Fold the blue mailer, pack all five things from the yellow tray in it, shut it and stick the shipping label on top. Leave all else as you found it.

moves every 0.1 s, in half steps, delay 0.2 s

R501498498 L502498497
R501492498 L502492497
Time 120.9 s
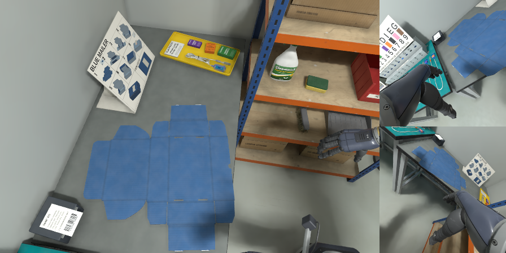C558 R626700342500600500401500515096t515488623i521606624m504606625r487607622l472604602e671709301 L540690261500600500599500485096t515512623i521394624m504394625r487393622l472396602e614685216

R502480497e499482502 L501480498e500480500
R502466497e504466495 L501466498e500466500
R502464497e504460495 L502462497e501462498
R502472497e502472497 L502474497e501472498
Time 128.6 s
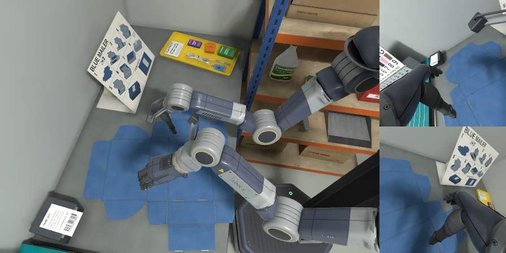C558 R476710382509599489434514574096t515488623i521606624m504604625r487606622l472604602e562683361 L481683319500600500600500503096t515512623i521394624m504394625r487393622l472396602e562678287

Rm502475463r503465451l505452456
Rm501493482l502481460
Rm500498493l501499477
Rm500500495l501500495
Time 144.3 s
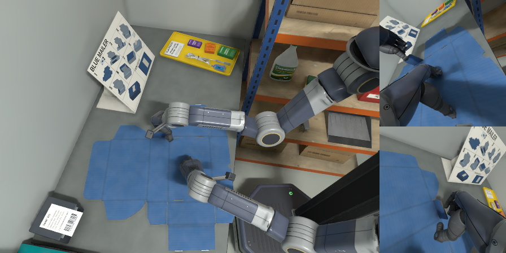C558 R474723375508599491433512573026t516517607i517570605m506544575r490540566l478539559e565685360 L506737337500600497523497403096t515512623i521394624m504393625r487393622l472396602e576691278

R507546470504466508500 Lm497493500
R507548478504466508500i500503500
R506522492502474507500 Lm498494500
R502472511i500501499
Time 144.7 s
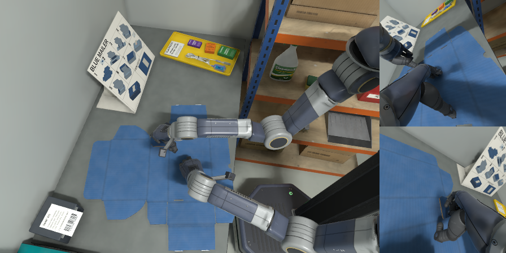C558 R476734367506600496417507555029t516517607i516576609m506544575r490540566l478539559e573691361 L506737337500600497523497403096t515512623i521394624m504392625r487393622l472396602e576691278

R500436523 Lm498495500
R505426524500500500500
R506426522i500499499 Lm498496500
R509426522
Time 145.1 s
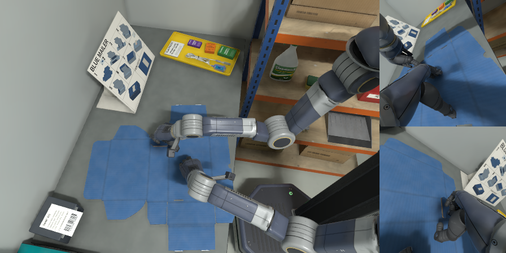C558 R477730368503600498411503545030t516517607i516578608m506544575r490540566l478539559e576693362 L506737338500600497523497403096t515512623i521394624m503392625r487393622l472396602e576691278

R508442516 Lm499497500
R504472508
hold
R499502502 Lm499497501
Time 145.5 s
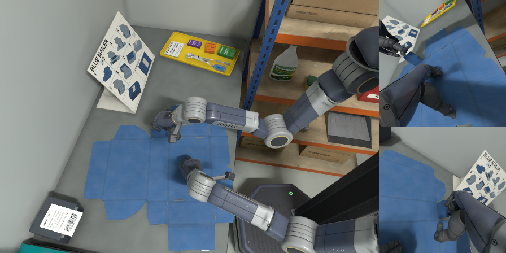C558 R478715372503600498411503545029t516517607i516578607m506544575r490540566l478539559e573692362 L506737338500600497523497403096t515512623i521394624m503392625r487393622l472396602e576691278

Lm499498501
hold
Ri500500501
Rt501498505i500504507m500500505r500500502 Lm499498501
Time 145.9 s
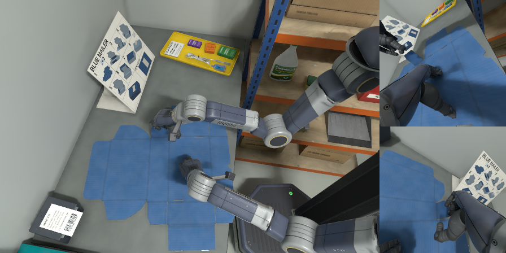C558 R478714372503600498411503545029t516517607i516578607m506544575r490540566l478539559e573691362 L506737338500600497523497403096t515512623i521394624m504392625r487393622l472396602e576691278

Rt502491513i501513515m499504522r500497513l501498506 Lm499499501
Rt499481516i502522515m498526543r498514542l501502529
Rt499476510i504519508m498551542r497546553l497528547
Rt501482503i504509502m499556524r497561537l492557537
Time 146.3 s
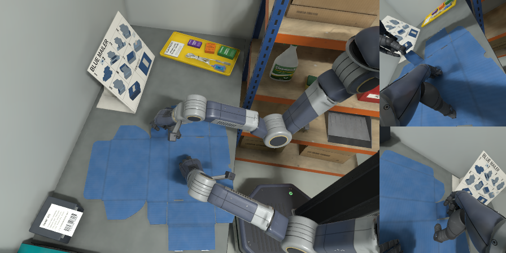C558 R478714372503600498411503545041t518510617i516588620m505545591r490537576l479537564e573691362 L506737338500600497523497403096t515512623i521394624m504392625r487393622l472396602e576691278

Rt500492500i503504500m500531506r499550511l492556513 Lm499500501
Rt498497499i502503499m500516499r500523500l497536495
Rr500511498l500515494
Rm500504500l501507496
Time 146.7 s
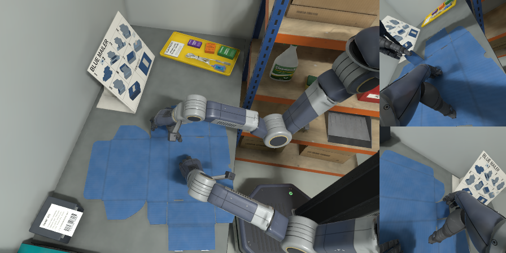C558 R478714372503600498411503545096t517489623i521605625m504601626r487600623l472594607e573691362 L506737338500600497523497403096t515512623i521394624m504392625r487393622l472396602e576691278

Rt500499500i500503499l500503498
Lm499500502
R499500502500494500500t500511502i500497500m500495500r501494500l500496502 L506512492t500496501i500504501m500506501r500505500l500503502
R498500503503474500500t500517502i500489501m500488500r501487500l500489505 L505490474491494496500t500489501i500512501m500513500r500512500l500509505
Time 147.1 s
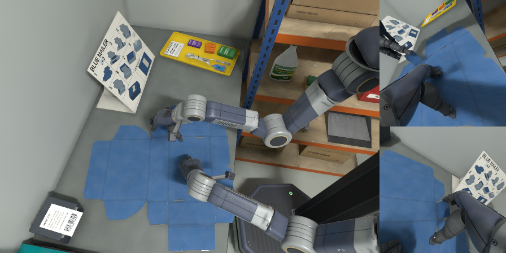C558 R478714372503600498411503545096t515488623i521602625m504606625r487607621l473602604e573691362 L506737338500600497523497403096t515512623i521394624m504393625r487393622l472396602e576691278

R498498506507454500500i500490500m500488500r500488500l500488505 L503470450492488497500t500487501i500513501r500512500
R499496504510444500500t500510500i500493499m500488500r500488500l500488502 L499470424496482499500t500487500i500511500m500512500r500512500l501509504
R499494504510442500500t500509499i500493499m500488500r500488500l500488501 L500486406497478498500t500488500i500511500m500512500r500512500l501510503
R499496504508442499500t500510500i500490500m500488500r500488500l500490499 L500494400498476499500t500488500i500511500m500512500r500512500l500511502
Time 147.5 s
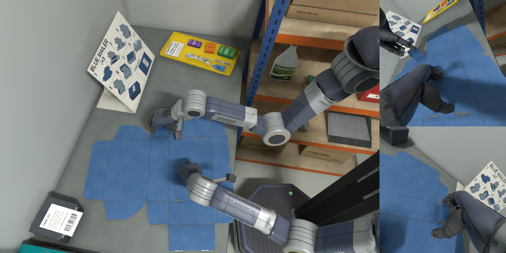C558 R477714374503600503403503522074t515504625i521592626m504594625r488594621l473589609e573692364 L506733330501600495529494404079t515500624i521407626m504405625r488406622l472404607e578693276

R498498506508442499500t500511500i500490500m500488500r500488500l500497500 L497496400498476499500t500487500i500511500m500512500r500512500l500512501
R500498507507444500500t500510500i500489500m500488500r500489500l500496500 L496502405498478499500t500489500i500512500m500512500r500512500l500511500
R500500507507444500500t500503500i500490500m500495500r500495500 L498508416498480499500t500491500i500507500m500512500r500507500l500510500
R498498506508442499500t500503500i500494500m500496500r500497500e476484515 L499518447500488500500t500498500i500506500m500505500r500505500l500504500
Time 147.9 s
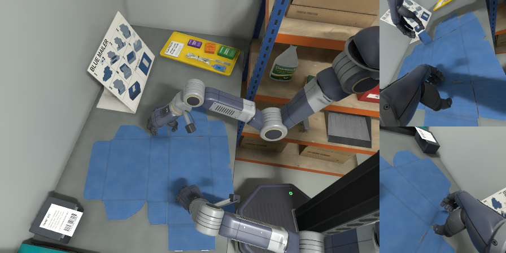C558 R477714375502599510401503484052t515514625i521582626m504581625r488580621l473578609e572691369 L505732311503600494544494410053t515486624i521420626m504418625r488419622l472417609e584697270

R498498506508442499500t500502499i500498499 L500524480t500497500m500503500r500503500l500503500
R500498507507442500500t500511498i500495499m500495499 L501528496i500503500
R500498507509442502500t500502500i500498500m500499500 L503524500t501490498i500506498m500504499
R500498507510444500500t500506499i500496499m500498499 L504518498t500497500i500501500m500501500
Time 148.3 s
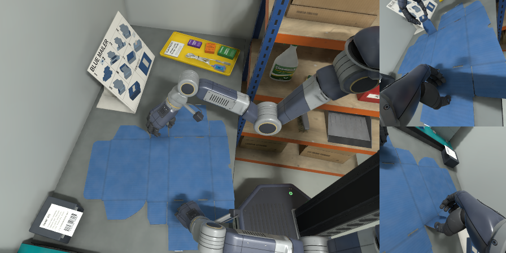C558 R476714376496599516421507439037t515521624i521572625m504573625r488573621l473575609e567688373 L505737299504600495552494415035t515479625i521429626m504428625r488428622l472427609e588698267

R498500506508444499500t500496501i500502500m500501500 L505518496497500498500t500501500i500498500
R498500506508442499500 Li500497501
R499498504508442499500i500503501 Li500496501
R499498504508444499500 Li500496502m500498501
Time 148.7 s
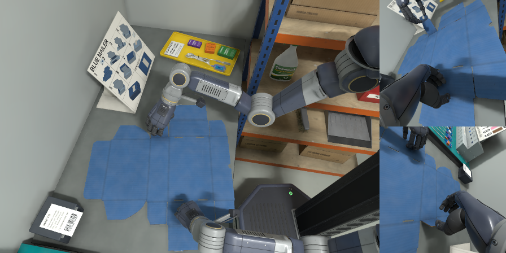C558 R475713378489598519449511415029t515526624i521569625m504571625r488573621l473575609e562683378 L504737300503600496552495415028t515474624i521432624m504431625r488429622l472427609e588698267

R496500509508446499500 Li500495502
R488506523507458500500
R482514534504472501500 Lm500498501
R488524523502486501500 Li500494501
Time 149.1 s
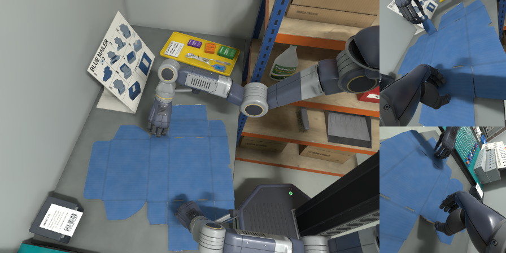C558 R474713380481596519493518402035t515522625i521572626m504572625r488573621l473575609e555675383 L504737300503600496552495415031t515477624i521432625m504430625r488429622l472427609e588698267

R496532505
R500536493500500500500 Li499493502
R502534484 Lm500498502
R502528477
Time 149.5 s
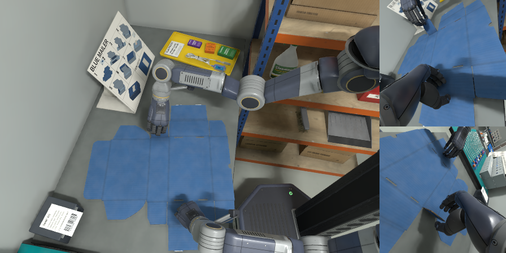C558 R471718385479596518502519402035t515522625i521572626m504572625r488573621l473575609e551670386 L504737300503600496552495415031t515477624i521432625m504430625r488429622l472427609e588698267

R502522474 Li499492501
R500512483 Li499492501m500498501
hold
Li500492502
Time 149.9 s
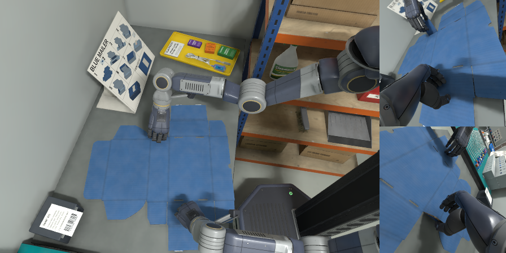C558 R472725380479596518502519402035t515522625i521572626m504572625r488573621l473575609e552672384 L504737300503600496552495415031t515477624i521431625m504430625r488429622l472427609e588698267

Li500491502
Rt500506500i500494500m500496500r500495500l500496500 Lm500497501
hold
Rt500506500i500494500m500496500r500495500l500496500 Li500491501
Rt500505500i500494500m500496501r500495500l500495500 Li500490501
Rt500505500i500494500m500496501r500495500l500495500
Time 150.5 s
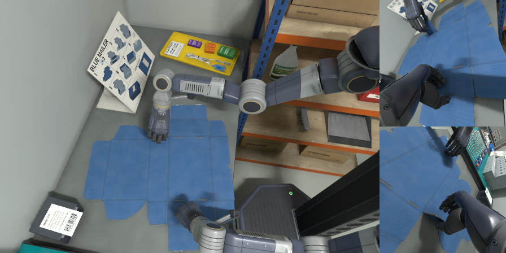C558 R472725380479596518502519402030t515524625i521569626m504570625r488571622l473573609e552672384 L504737300503600496552495415031t515477624i521431625m504430626r488429622l472427609e588698267

Rt500505500i500494500m500495500r500495500l500495500 L504518498
Rt500505500i500494500m500494500r500495500l500494500 Lm499498501
Rt500505500i500494500m500494500r500495500l500494500
Rt500505500i500494500m500494500r500495500l500494500 Li500490502
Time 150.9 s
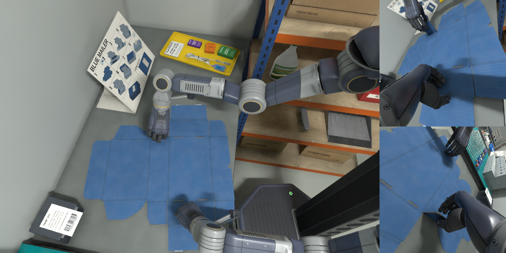C558 R472725380479596518502519402016t515531625i521561626m504564626r488563622l472566609e552672384 L504737299503600496552495415032t515476624i521431625m504429625r488429622l472427609e588698267

Rt500506500i500493500m500494500r500495500l500494500
Rt500506499m500494499r500495500l500494500 Li500489502
Rt500502499i500497499m500499499r500494500l500493500
Rt501515494i499491496m500497498r500492500l500494500 Lm500499501
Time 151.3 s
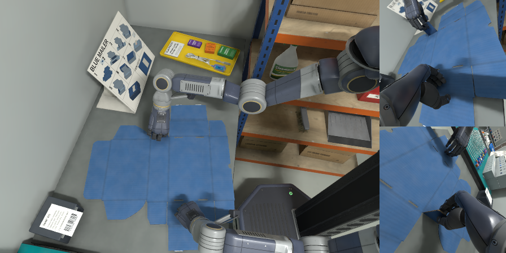C558 R472725380479596518502519402003t515537625i521553626m504556626r488557622l472558610e552672384 L504737299503600496552495415032t515476624i521431625m504429625r488429622l472427609e588698267

Rt503528487i498484493m501494497 Li500489501
R501490496504500501500t505536481i498480490m501492496r501494497
R500454483517500500500r501492496
R502420471529500502500l500499500 Li500488501
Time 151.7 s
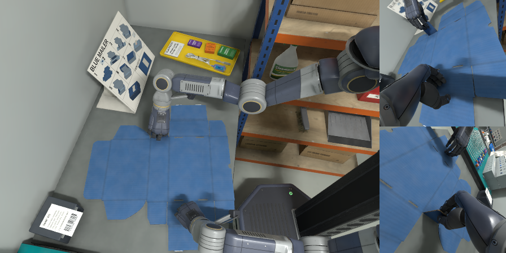C558 R472725380479596518502519402000t515538624i521552626m504553624r487552623l472551610e552672384 L504737299503600496552495415032t515476624i521431625m504429625r488429622l472427609e588698267

R508406459532500507500r501493497
R515408454532500511500t504534482
R519412447532498514500r502493497 Li500488502m500499501
R523418440532496514500
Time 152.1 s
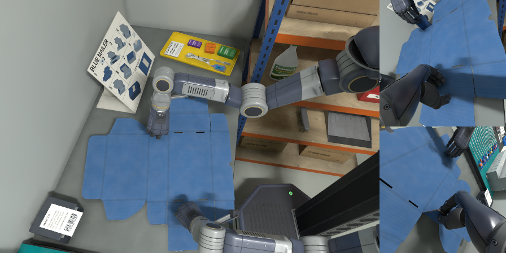C558 R472714376477592532503533406000t516539624i521551625m505552624r486551622l472550610e553674380 L504737300503600496552495415032t515476624i521430625m504430625r488429622l472427609e588698267

R525424434532494514500 Lm500499501
R527430428532492514500
R527436420532490514500r502491495 Li499489501
R525444416532488511500 Lm500500501
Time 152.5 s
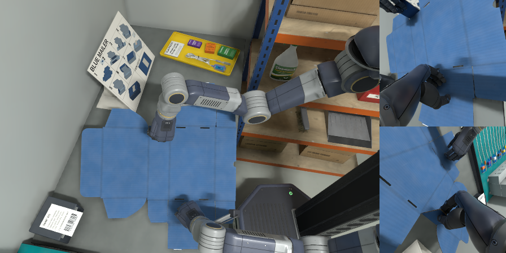C558 R476692364465577554500557418000t515539624i521551625m505552624r487552623l472549610e553675373 L505737300503600496551495414033t515476624i522429625m504429625r488429622l472427609e588698267

R520450410532488507500 Li498489501
R517456403533492502500 Lm499500501
R513464395534494498500
R510470393535496496500t511534482i498481491
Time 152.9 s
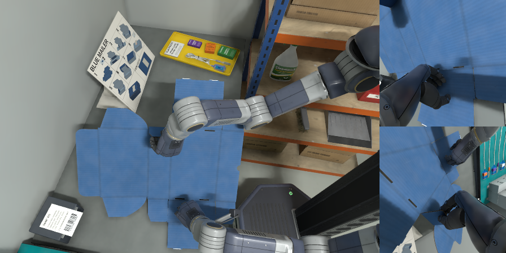C558 R480680350455561566499573432000t513539624i521551625m505552624r487552623l472549610e550670365 L504736300502600496551496414032t515476624i521429625m505430625r488429622l472427609e588698267

R509476394536498495500 Lm500498501
R508484416530498497500 Li500490502
R504498491502500501500t511533482i499489494m500491495 Li501490502m500498501
R503512567476500502500
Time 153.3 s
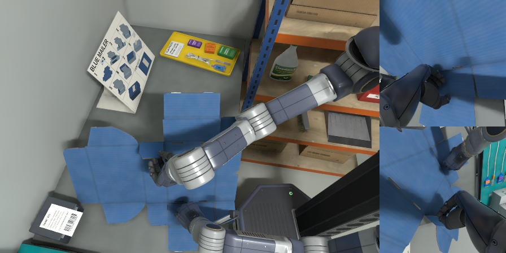C558 R481672329453542577503589454000t512540623i521546624m505553625r487552623l472549610e547656347 L504737299503600496552495415032t515476624i520429625m504430625r488429622l472427609e588698267

R501526606466502502500 Li501492501
R500534607464504501500e517574580
R496544596466504499500 Li501492501m500499500
R493548587467508498500t513533482r502490495
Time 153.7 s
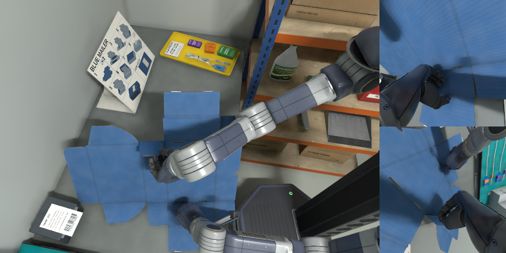C558 R481672334452546575501585448000t511540623i519547624m504553625r487552622l472549610e547662355 L504737299502600496552495415033t515476624i520429626m504429626r488429622l472427609e588698267

R485548584468512493500
R479554582467512491500
R473562577468512489500
R472570571468510486500t514534482i501489495m500491495 Li501493501
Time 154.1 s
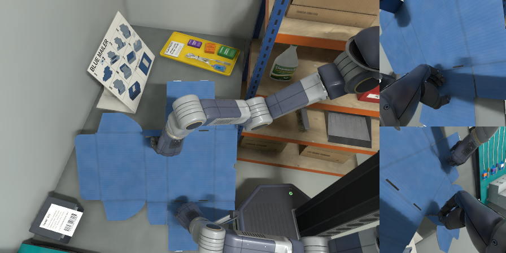C558 R480683353458566563501569428000t511540623i519547624m504553624r488552622l472549610e552673368 L504737299502600496552495415033t515476624i521428626m504429626r488429622l472427609e588698267

R474576565468508486500 Li501495501
R476580559468508486500 Lm500501499
R476584552470506487500 Li501498501
R480588547468504489500t515536481m501493497r501492496 Li501499501m500501500
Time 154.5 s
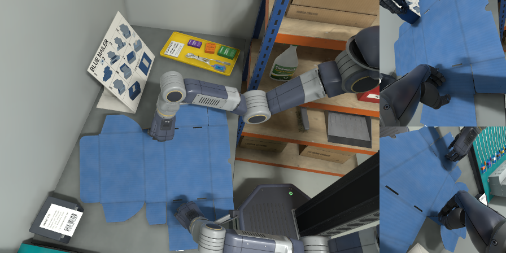C558 R476697367469581549502552415000t511540624i517547624m504552624r488552622l472549610e553675375 L504737299502600496552495415035t515476624i521425626m504428626r488429622l472427609e588698267

R490592540468504493500 Li501501500
R495584531468504499500
R498552516480502500500 Li501503500
hold
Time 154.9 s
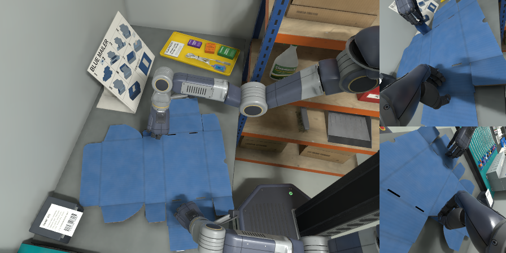C558 R472719378479594526503527404000t513539624i518546624m504552624r488551621l472549610e552673382 L504737299502600496552496415034t515477624i521425626m504429625r488429622l472427609e588698267

Rt502534481i501485492m501494497r500498499 Li501505500
Rt501532482i502481491r500500501 Li501505500
Li501506500
R498504496t501531483r501500500 Lt500502500i501504500m500498500r500498500l500498500
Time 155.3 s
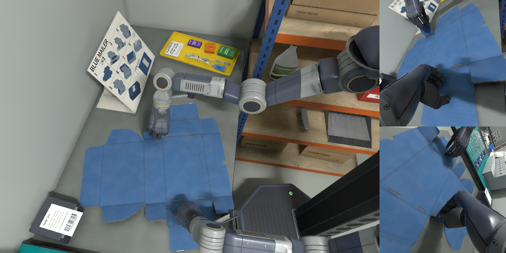C558 R472725380479596518503519402000t519543624i518551625m504547622r488547619l472549610e552672384 L504737300502600496553496415034t515477624i521425626m504430626r488429622l472427609e588698267

Rt500519490i499489495m500503501r500505500l499505500 Li501505500
R498502496t498498498i500505499m499513503r499513502l499513501
Rt497485501i500514500m499518503r499514501l500519500 Li501505499
R507498498t497483502i500514500m500515502 L511510496i501506499
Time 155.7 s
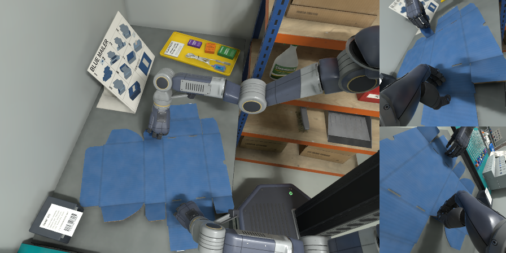C558 R472725380479596518502519402000t518543623i521552626m505548622r489549620l472550610e552672384 L504737300502600496553496415036t515478624i521426626m504428626r488427622l472426609e588698267

R540492497t495484502m500508501r500508500l501507499 L508474496
R574488495t496489500l501503499 L500434497497500498500
R590484497t499497500 L484416498502496504500i499499500
R586490492500502497500t500502500 L472430497507492508500i499497500
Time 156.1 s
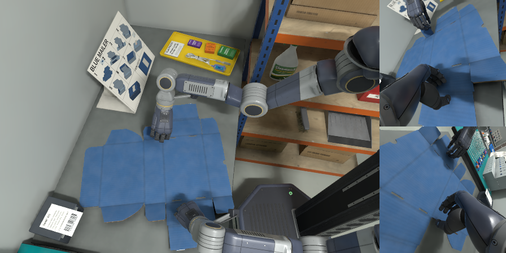C558 R477724380479596518502519402026t515526624i521567625m504567625r488565621l472569609e555676383 L504733299504600495552494415034t515478624i522431625m504428625r488427622l472426609e588698267

R562514467494512488500t501503500r500501500 L456458492515488514500i499497500
R538538439487522480500 L443480490520482517500
R528546429485526476500 L438492489521480518500
R527544433487524478500t500501500 L438492489523480520500
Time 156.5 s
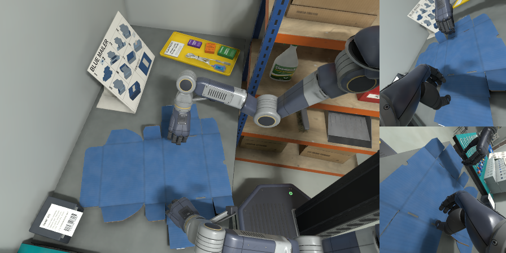C558 R491724377482597517499517401027t515525624i521567625m504567625r488568622l472570609e568689381 L498721299498600501557502418035t515478624i521429625m504428625r488427622l472426609e582696267

R523540450489518484500 L441492489522482521500
R517536470492512491500 L443492490520482520500
R510532487 L446496492520480520500
R502528497 L449506492520480520500
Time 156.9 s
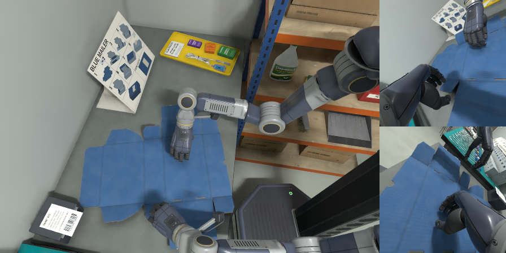C558 R497734363499600508484508402026t515526624i521567625m504567625r488568622l472570609e572692376 L483719297483597516567523429036t515478624i521428625m504428625r488427622l472426609e581695267

R502520501 L453536493515488514500
R502520504i500503501 L458554496507494508500
Ri500504501m500503501 L474538501
Ri500505502 L493514502
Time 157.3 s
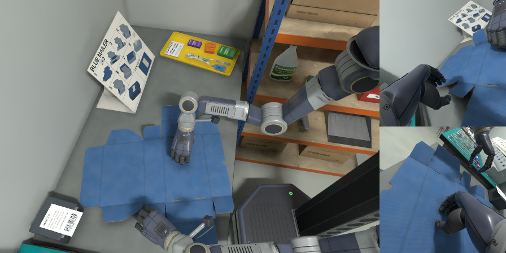C558 R498737360500600505481505402023t515526624i521564624m504565625r488568622l472570609e573692375 L470723295468591526571542443036t515478624i521428625m504428625r488427622l472426609e580694268

Ri500506502
Ri499507502m500505502
R504518505504500498500i499508502m500505502
Ri499508503m500505502
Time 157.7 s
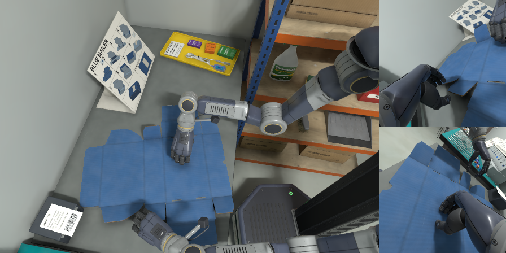C558 R498737360501600505481505402023t515526624i521564624m504565624r488568622l472570609e573692375 L468726295467591526571542444036t515478624i521428625m504428625r488427622l472426609e578693268

Ri499508503m500505502 L499500502
Ri499509503m500505502 L498500503
hold
Ri500510502
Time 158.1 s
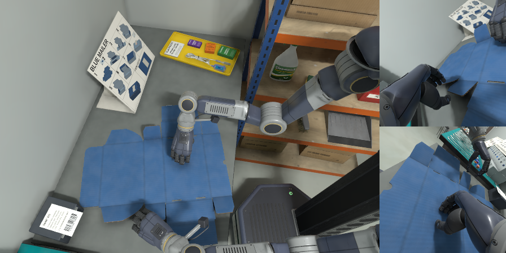C558 R498737361501600505481505402024t515526624i521564625m504567625r488568622l472570609e573692375 L468726295467591526571542443036t515478624i521428625m504428625r488427622l472426609e578693268

L500500500
Ri500511501
L500520500500494500500
Ri499512502 L501552498500484500500
Rm499503502 L502552511500484500500
L498526529
